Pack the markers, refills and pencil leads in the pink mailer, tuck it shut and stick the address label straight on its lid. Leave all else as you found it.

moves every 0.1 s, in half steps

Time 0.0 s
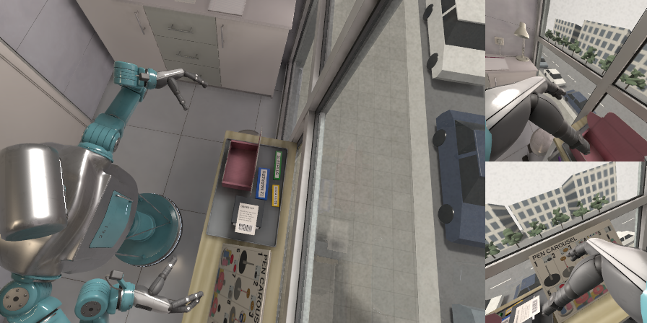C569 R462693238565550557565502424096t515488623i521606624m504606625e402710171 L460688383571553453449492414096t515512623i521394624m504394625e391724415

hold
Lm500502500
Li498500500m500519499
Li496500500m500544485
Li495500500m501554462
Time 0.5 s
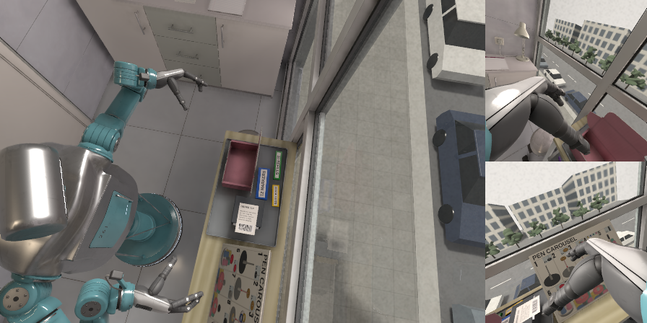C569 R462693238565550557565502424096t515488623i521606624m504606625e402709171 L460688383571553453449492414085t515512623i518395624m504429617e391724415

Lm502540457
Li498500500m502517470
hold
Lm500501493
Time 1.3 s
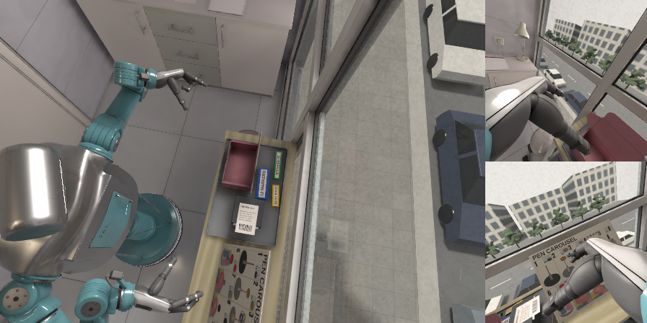C569 R462693238565550557565502424096t515488623i520606624m504593625e402710171 L460688383571553453449492414072t515512623i516395624m506456574e391724415

Ri495500500m501445462
Rm502460457
Ri498500500m502483470
hold
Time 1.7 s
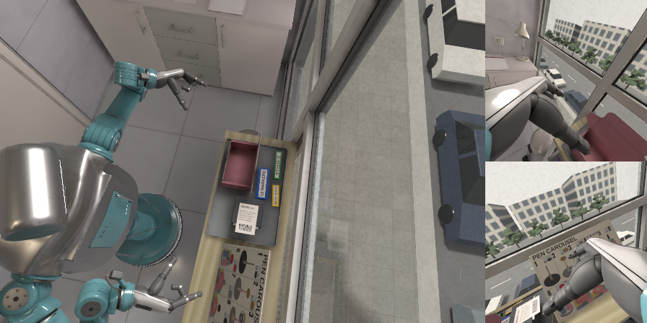C569 R462693238565550557565502424071t515488623i516604624m506544582e402709171 L460688383571553453449492414072t515512623i516395624m506456574e391724415

Rm500499494
Rm500500495
R500494500e504508508 L500494500
R497480501e509514522 L497480501e517490495
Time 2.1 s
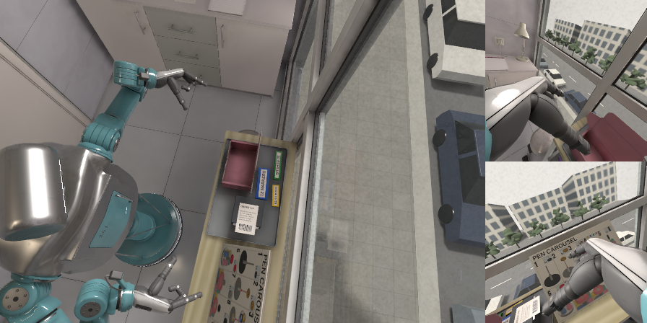C569 R462692238565550557565502424072t515488623i516605624m506544575e402710172 L460687383571553453449492414072t515512623i516395624m506456574e391723415

R497462501e509510535 L496464501e526478492
R497450501e508500539 L497450501e524464493
R497444501e507492541 L498444499e520452497
R500446500e507488541 L500446500500500500500e518450498
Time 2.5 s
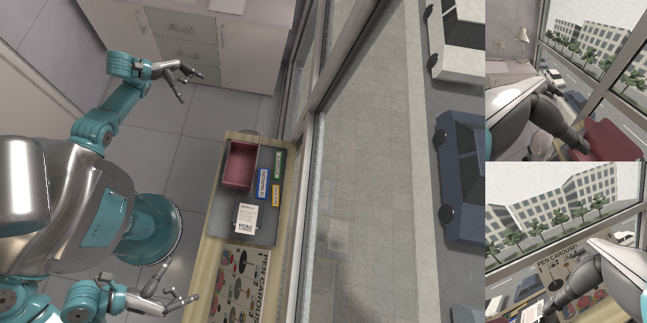C569 R461681238565550557565502424072t515488623i516606624m506544574e404710180 L459676383571553453449492414072t515512623i516395624m506456574e397715414

R502454501e503488535 L503454499e512458496
R502462501e499490534 L503460499e510464495
R502466501e497496537 L503464499e512470491
R503478499e492506540 L503476499e512482485
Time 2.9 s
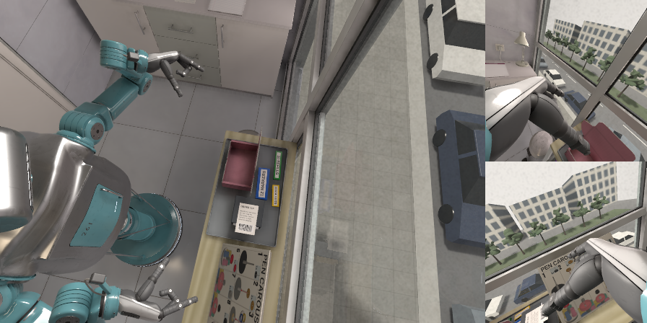C569 R462673238565550557565502424072t515488623i516606624m506544574e405708187 L460668383571553453449492414072t515512623i516394624m506456574e399707413

Re496516535 L503492499e511498487
R503502499 Le509504493
hold
hold
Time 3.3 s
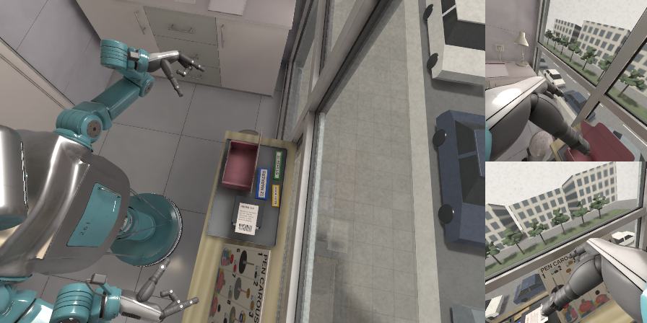C569 R462673238565550557565502424072t515488623i516606624m506544574e404710192 L460668383571553453449492414072t515512623i516394624m506456574e401707411

hold
B500501500
B502507501
B505517502
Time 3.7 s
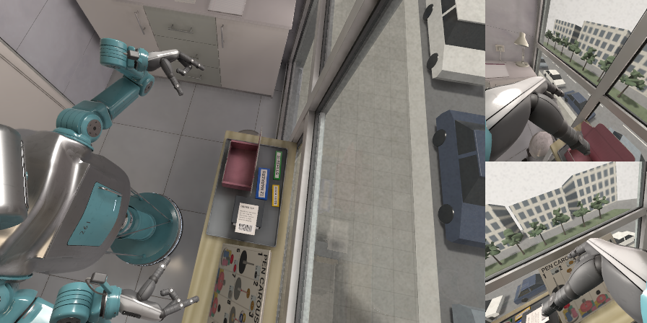C569 R463673239565550557565502424072t515488623i516606624m506544574e405710193 L461667384571553453449493414072t515512623i516395624m506456574e401707412

B508529503
B511539504
B513547506
B515553507
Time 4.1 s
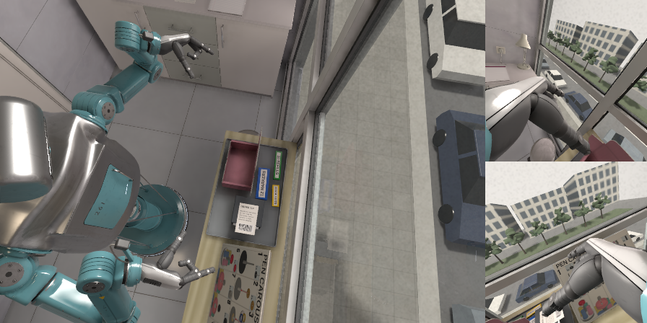C569 R471673255564550558566502425072t515488623i516606624m506544574e414710208 L467667400572553454450492413072t515512623i516395624m506456574e408707427

B516558507
B517562507
B517563507
B517561507
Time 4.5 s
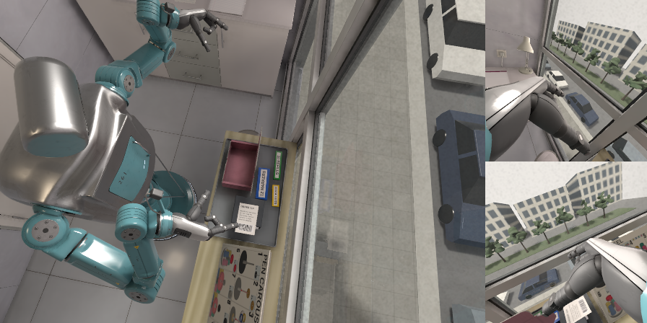C569 R488673286563550560568502427072t515488623i516606624m506544574e430710234 L480667431573553456453492412072t515512623i516394624m506456574e419707452

B517558506
B515554506
B513547506
B511539505
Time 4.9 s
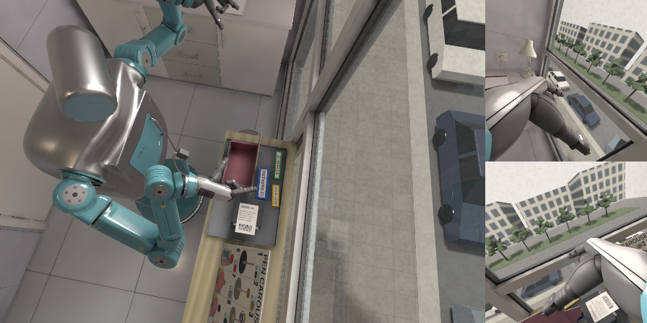C569 R499673307562550561569502428072t515488623i516606624m506544574e443710257 L489668452573553457454492412072t515512623i516394624m506456574e428707475

R497498497 B508529503
B505519502
B502509501
hold
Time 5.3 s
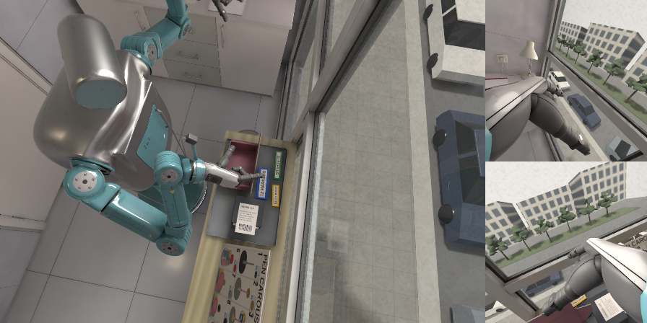C569 R503673317561550561570502428072t515488623i516606624m506544574e448710266 L492667461574553458455492411072t515512623i516394624m506456574e431707485

hold
hold
hold
hold
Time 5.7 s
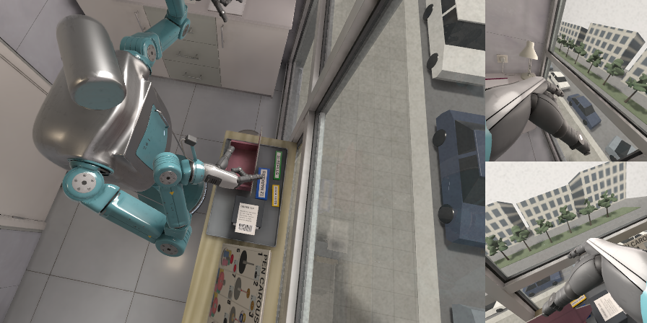C569 R503673316561550561570502428072t515488623i516606624m506544574e448710266 L492667460574553458455492411072t515512623i516394624m506456574e431707484

hold
hold
E495500
E475501
E443502
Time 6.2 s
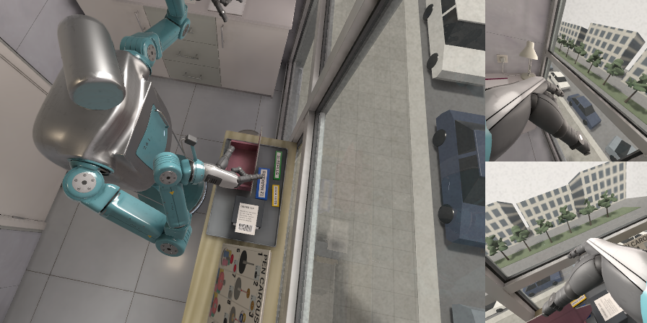C569 R503673316561550561570502428072t515488623i516606624m506544574e448710266 L492667460574553458455492411072t515512623i516394624m506456574e431707484

E409504
E385504
E375505
E382504
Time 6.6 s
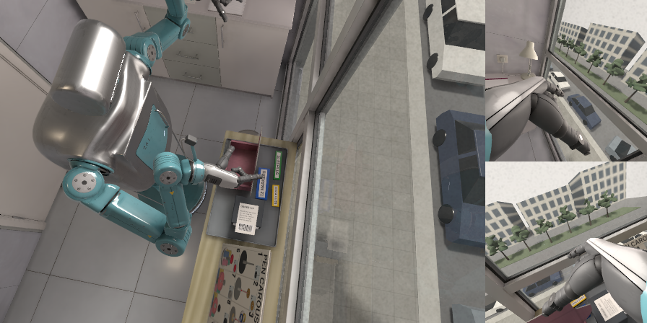C569 R503673316561550561570502428072t515488623i516606624m506544574e448710266 L492667460574553458455492411072t515512623i516394624m506456574e431707484

E405504
E441502
hold
hold
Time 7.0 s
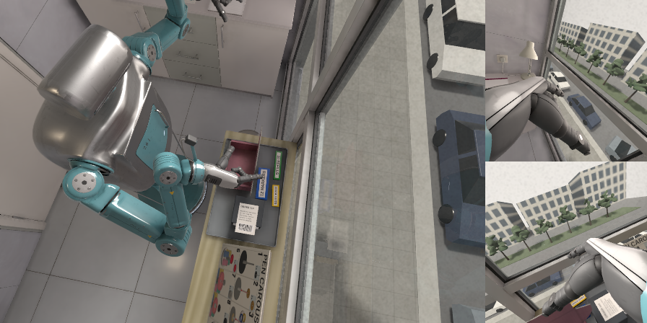C569 R503673316561550561570502428072t515488623i516606624m506544574e448710266 L492667460574553458455492411072t515512623i516394624m506456574e431707484

hold
hold
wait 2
R507508497498496501500t500502501i500498501 L505504496503504501500t500498501i500502501
R516518491494494502500t500507501i500493501 L508508492503508503500t500493501i500507501e490500502
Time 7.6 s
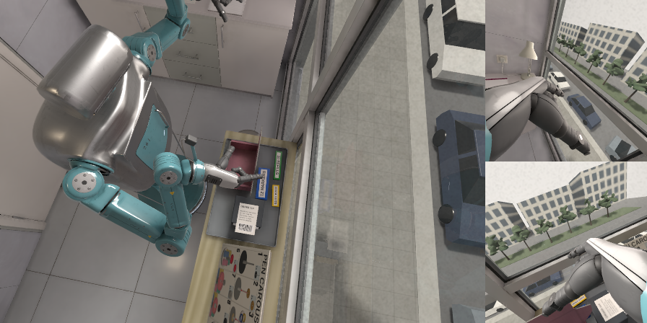C569 R503673316561550561570502429071t515488623i516605624m506544574e448710266 L492668460573553457454493412071t515512623i516395624m506456574e431707484

R519522489493492505500t500512501i500488501 L509510490504510505500t500488501i500512501
R521524489493492505500t500513501i500489500 L510510489506510504500t500494502i500503501
R530534485491488504500t500510501i500492499 L514514487507512506500t500487503i500510502m500500498
R541548478487482506500t500505499i500492500 L517518484509516507500t500501500i500500499m500501500
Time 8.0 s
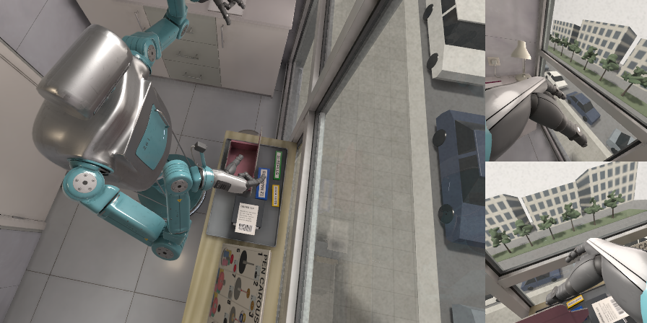C569 R508679313554556562575501434049t515503626i516590625m506544574e444713263 L494670458568557454447494415055t515501626i515404627m506456574e430707485

R550562474483476507500t500503498i500495500 L523524477512522508500t500503498i500499498m500500501
R556570473482474510500t500503499i499500500 L527528473514528507500t500504498i500495498m500500501
R559574474480472509500t500505500i500492500m500500499 L533532470515530509500t500499499
R558576479482470508500t500501500i500498500m500500499 L534536468517532508500i500501500
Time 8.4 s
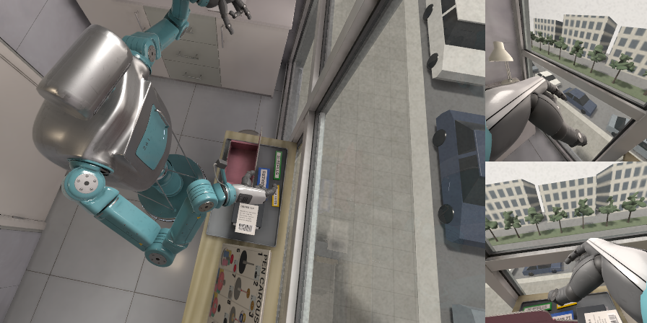C569 R519694308538567563586498449043t515507624i515585626m506544574e439715258 L499676452555566449432499426056t515502625i515404626m506457574e430708485

R555578485481470506500t500503500i500498500 L533536466517534508500t500487501i500513501m500500498
R550580489481470506500t501515499i501489499m500500498 L533534466516536506500t500499500i500501500m500500499
R543582499483470505500t500501500i500501500m500500501 L533534466517536504500t500496500i500502500
R535584506485470505500t500498500 L533536466516534502500t500505499i500496499m500500501
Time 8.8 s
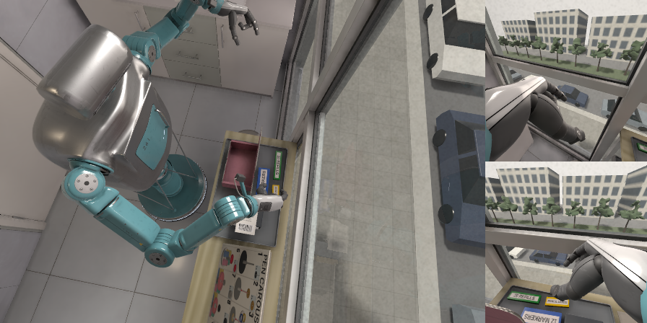C569 R529711306521577560596497471030t516516624i516577625m506544573e439715259 L506684444537575445416503447048t515496625i515409626m506457573e430707485

R527586512484468503500t499494500 L533536466514534503500
R521584517484468503500 L533534466513536501500
R513584520483468501500 L533534466514536498500
R505582526485468500500 L532536464514536498500
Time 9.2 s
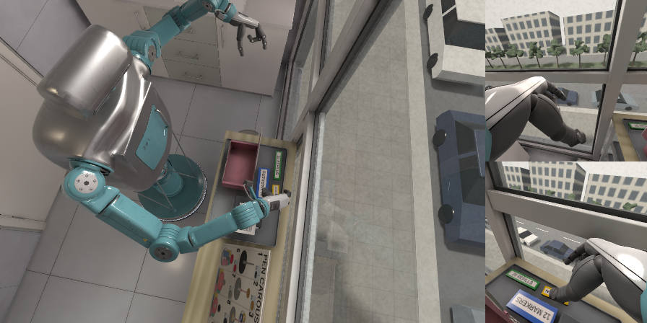C569 R533727308507583555600498491039t515510624i515584626m506544574e442716263 L512691438524581446406506468052t516499624i515407626m506457574e432703486

R498576525487470501500 L532536464513536499500e512468508
R495566524489472500500 L532534464512536497500
R494556520491476500500 L532534464511536495500
R490550517493480499500 L532534464510536493500
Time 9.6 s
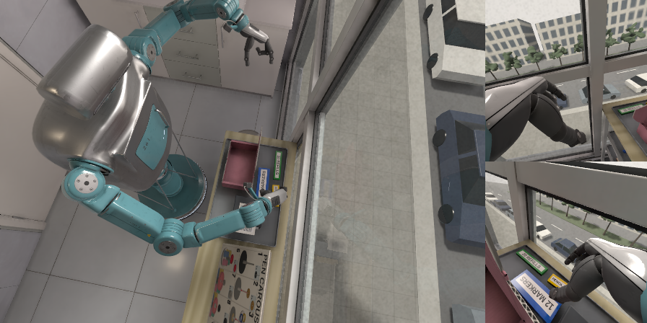C569 R532743313495588547599498513039t515510624i515584626m506544575e443718267 L518699431511586450401510495052t516499624i515407625m506457574e435696487

R490542513496488500500 L529534468508534494500
R489532509498492501500 L527530471508530494500
R493518505 L523526473506526493500
L520522476506522493500
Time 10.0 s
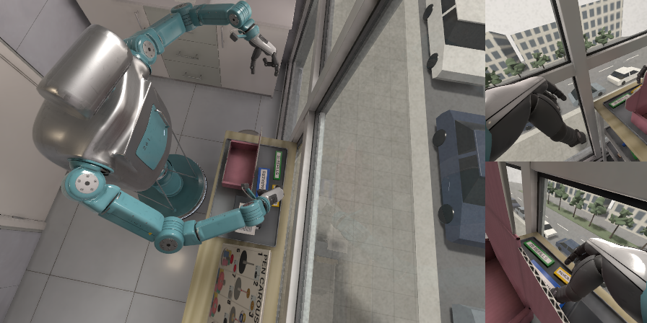C569 R530752315491589544597499522039t515510624i515584626m506544575e442720268 L525707424503589454403514521052t516499624i515407625m506457574e442699483

R500500500 L516518482505518496500
L511512486503514497500
L506506493501508497500
hold
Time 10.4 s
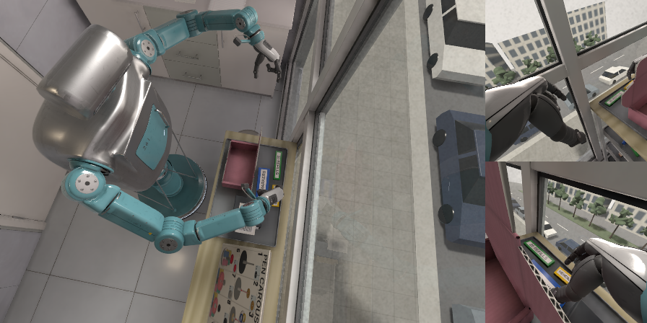C569 R530752315491589544598499522039t515510624i515584626m506544575e442720269 L527710421500590456407516532052t516499624i515407625m506457574e447702480

L500500500
hold
R498502501
R494508502
R487516506
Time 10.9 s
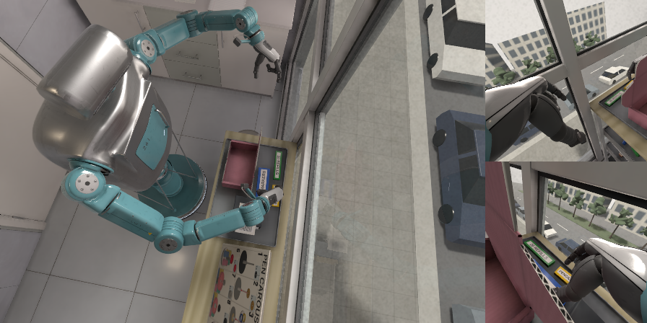C569 R530752316491589544598499522039t515510624i515584626m506544575e442720268 L527710420500590456407516532052t516499624i515407625m506457574e446702480

R478530510
R472540512501500497500
R477542508
R486534504
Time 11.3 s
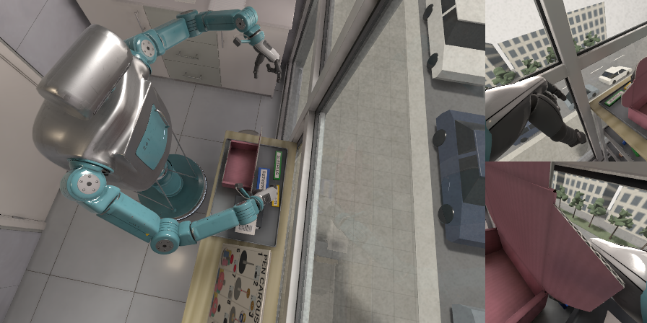C569 R525760318492589545598497522039t515510624i515584626m506544575e437725268 L527710420500590456407516532052t516499624i515407625m506457574e446702480

R494522502
R499514503t500503500i500498500
R500508500t500509500i500492500
Rt500502500i500499500
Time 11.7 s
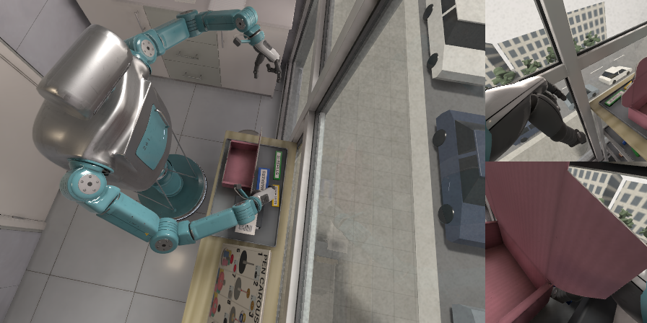C569 R524763318492589545598497522034t515513624i515581626m506544575e436727268 L527710421500590456407516532052t516499624i515407625m506457574e446702480

Rt500505500i500496500m500500499
R500502500t500507499i500493499m500500497
Rt500508499i500491499
Rt500510499i501490499m500500497
Rt500511499i501489499m500500497
Rm500500497
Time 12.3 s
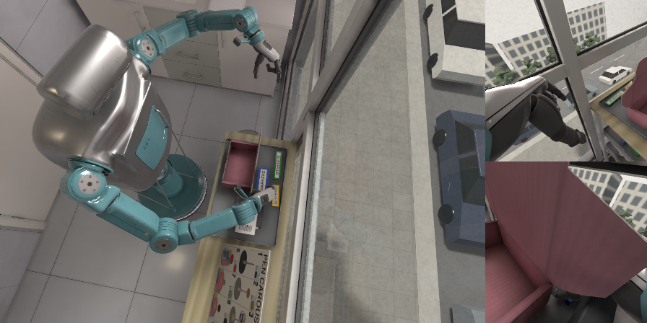C569 R524763318493589545598497522030t515516624i515578625m506544570e436727268 L527710421501590456407516532052t516499624i515407625m506457574e446702480

R502500499t500510499i501491499m500500497 L502500499
R503490497t499507499i500494499m500500497 L505504496502504499500
R507480495 L510510489503510497500
R509468496t499501500i500499500 L514516483504518494500
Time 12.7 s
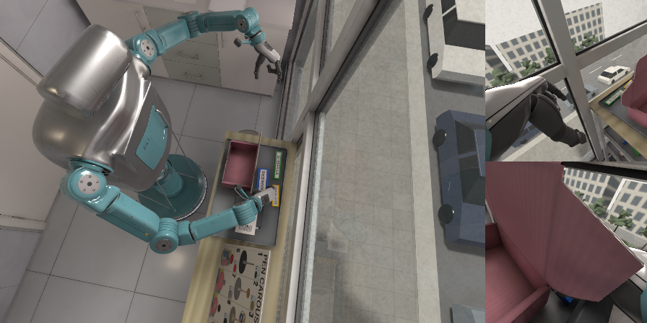C569 R525761317492589545598497522020t515522624i515572625m506544567e437726268 L528711420500590457408517535052t516499624i515407625m506457574e448703479

R510458498t501506500i501495500 L516522478504522494500
R512450502502502499500t501507499i501493499 L524528474505528491500
R512454503t500497501i500502501m500500506 L522528475503526492500
Ri499505501 L511514486502514495500
